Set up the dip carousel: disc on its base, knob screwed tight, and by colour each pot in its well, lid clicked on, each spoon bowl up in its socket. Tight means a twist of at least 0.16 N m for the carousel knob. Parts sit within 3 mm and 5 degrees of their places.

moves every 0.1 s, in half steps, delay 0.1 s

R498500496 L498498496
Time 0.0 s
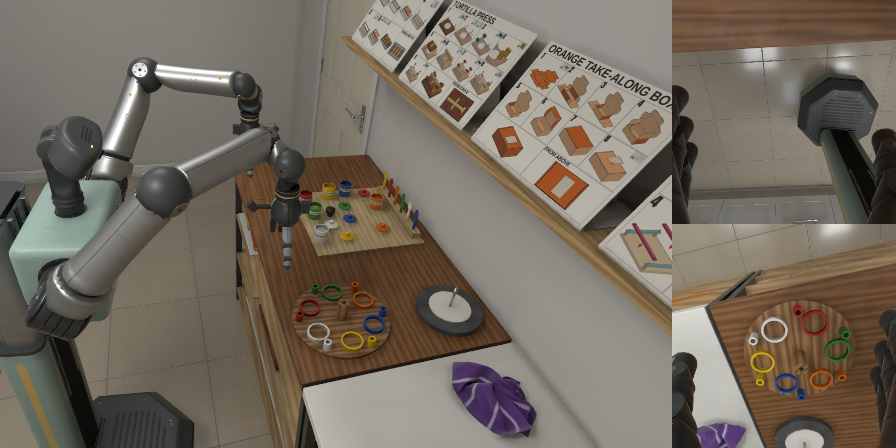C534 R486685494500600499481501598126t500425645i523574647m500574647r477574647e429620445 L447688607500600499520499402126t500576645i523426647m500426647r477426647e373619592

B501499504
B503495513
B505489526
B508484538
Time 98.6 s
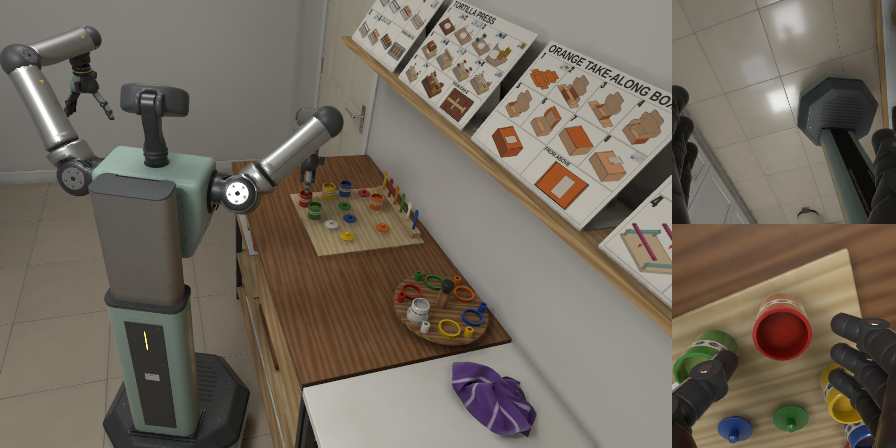C534 R498741665499600501497499600067t500457645i523541647m500542647r477541647e509640594 L292688665501600500600499495126t500576645i523426647m500426647r477426647e288619590

R502496498
hold
R500498498
hold
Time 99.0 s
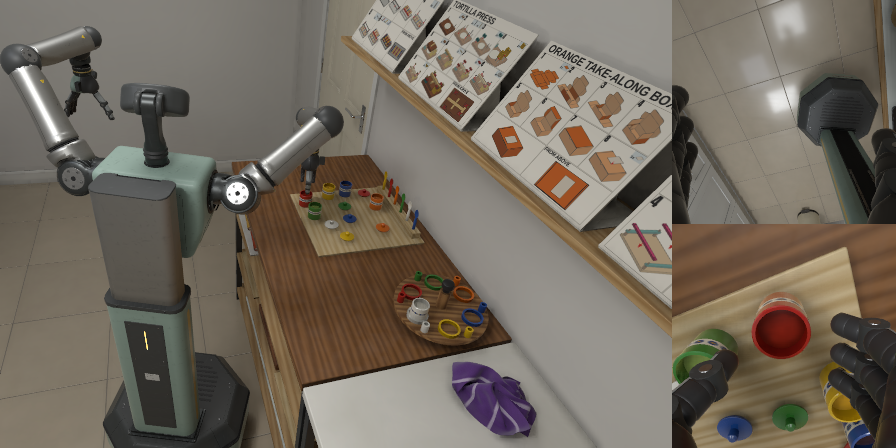C534 R499741665499600501497499600067t500457645i523541647m500542647r477541647e509640593 L292688665501600500600499495126t500576645i523426647m500426647r477426647e288619590

hold
R498514496
R497530494t500502500i500498500m500498500r500498500
R498544496t500505500i500495500m500495500r500495500
R498548498m500495500
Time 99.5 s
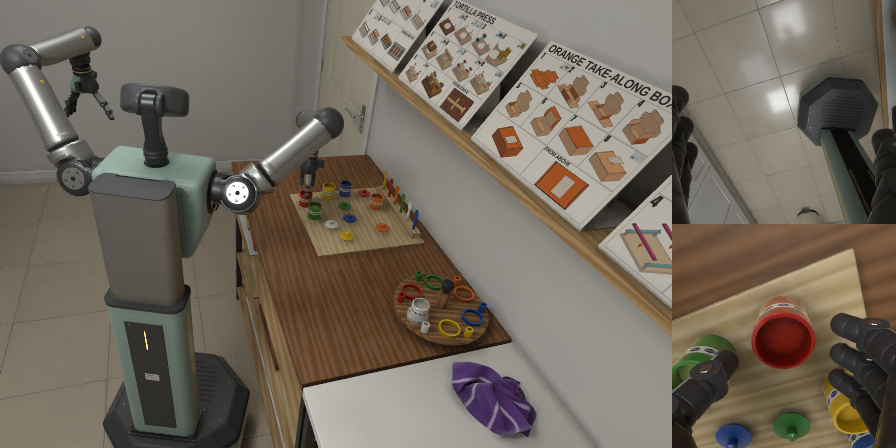C534 R498746665499600501497499600066t500457645i523541647m500541647r477540647e509642594 L292688665501600500600499495126t500576645i523426647m500426647r477426647e288619590

R498540498t500505500i500495500m500495500r500495500
R500526496t500505500i500495500m500495500r500495500
R500512496t500505500i500495500m500495500r500495500
Rt500505500i500495500m500495500r500495500
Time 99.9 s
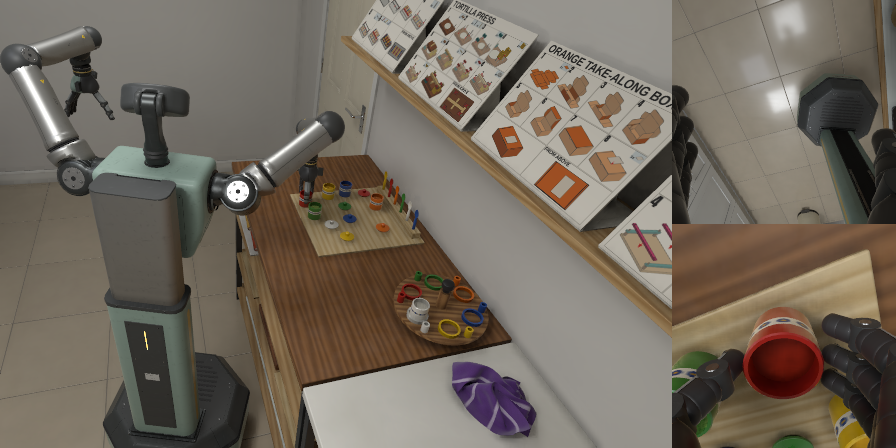C534 R498754664499600501497499600054t500463645i523535647m500535647r477534647e510646597 L292688665501600500600499495126t500576645i523426647m500426647r477426647e288619590

Rt500505500i500495500m500495500r500495500
Rt500499500i500494500m500500499r500495500
Rt500499500i500494500m500500499r500495500
Ri500494500r500495500
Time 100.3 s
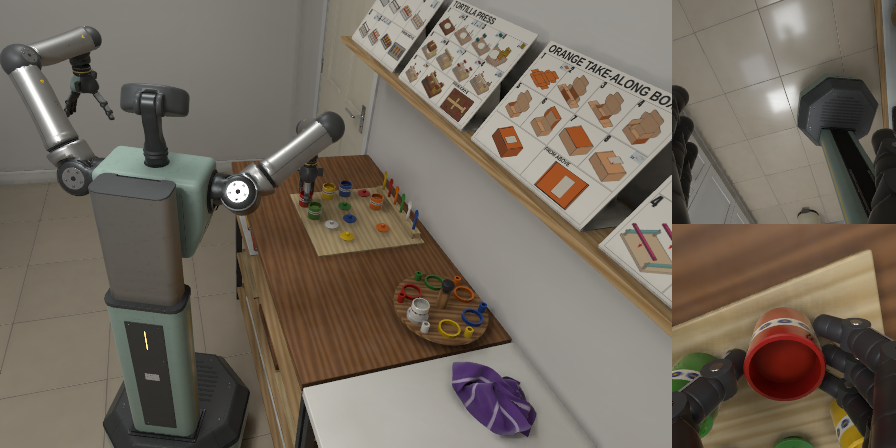C534 R498754664499600501497499600052t500465645i523528647m500534646r477529647e510646597 L292688665501600500600499495126t500576645i523426647m500426647r477426647e288619590

Ri500494500r500495500
Ri500494500m500500501r500495500
Ri500500499r500495500
Rt500504499i500498499m500499500r500499499
Rt500510498i500495498m500496499r500497498
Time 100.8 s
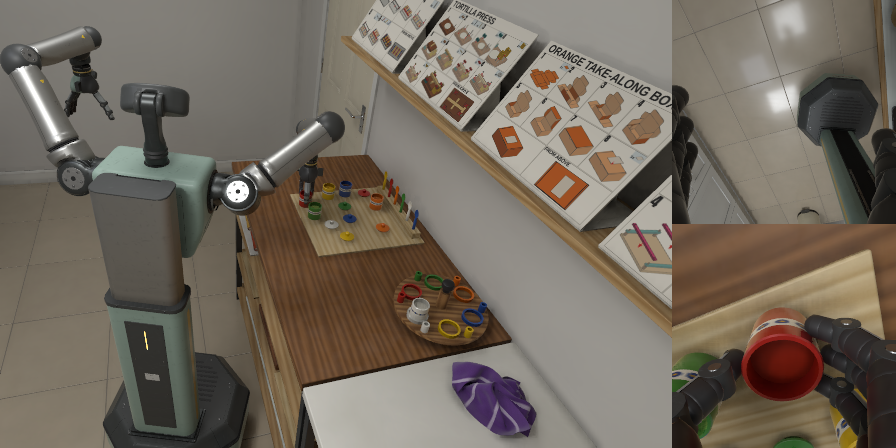C534 R498754664499600501497499600053t500463645i523524647m500535647r477523647e510646597 L292688665501600500600499495126t500576645i523426647m500426647r477426647e288619590

Rt500516497i500492498m500493499r500494498
R498494498t500516497i500491498m500493499r500493498
R498476498i500490498m500492499r500492498
R500454498t500515497
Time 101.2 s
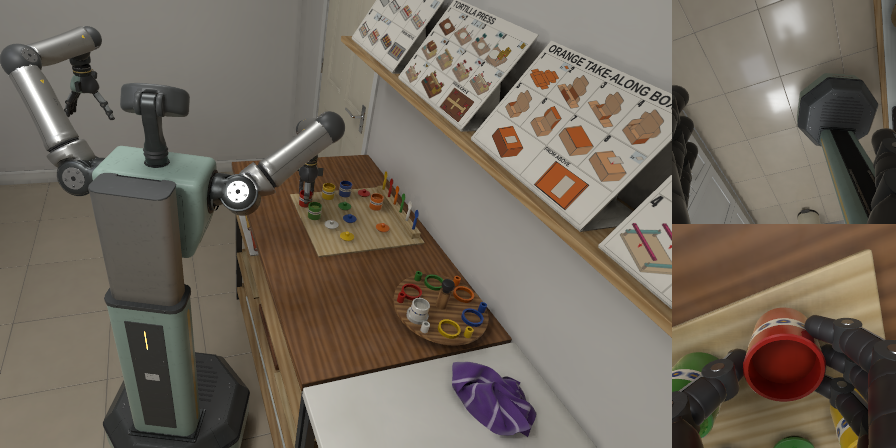C534 R498753664499600501497499600049t500466645i523524647m500533646r477523646e510646597 L292688665501600500600499495126t500576645i523426647m500426647r477426647e288619590

R502426496
R509408487
R528424459
R550452429
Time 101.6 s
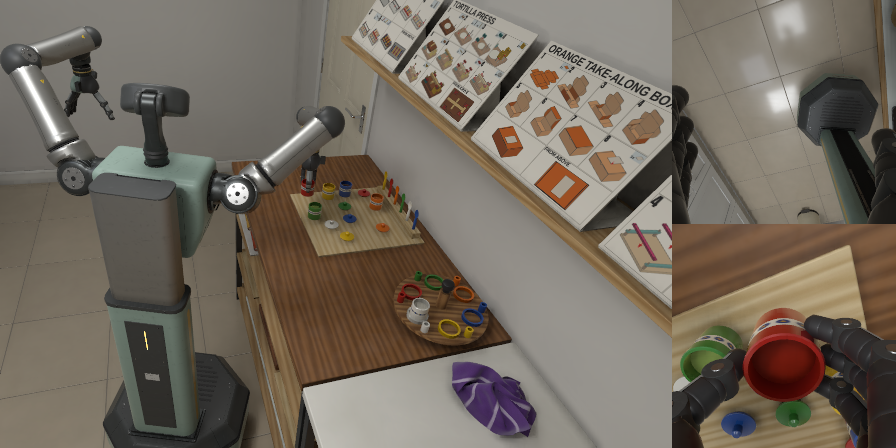C534 R500737663499600502497498600049t500466645i523523647m500533646r477523646e509640592 L292688665501600500600499495126t500576645i523426647m500426647r477426647e288619590

R564478414
R568492411
R568498409
R566498412500500498500e523504420
